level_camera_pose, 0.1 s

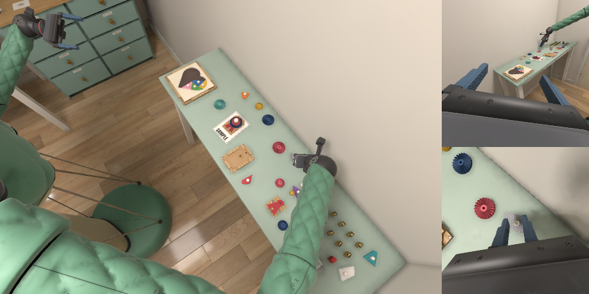R 332 888 321, 2 86 51, 100 1 -4, 27. L -601 668 788, 99 7 -12, -14 37 -92, 110. Base. Camera 936, -1 92 38, 100 1 0
R583722330502586551600501496027 L350667447599507488486537408110 B500500500

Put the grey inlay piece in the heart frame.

R583725330
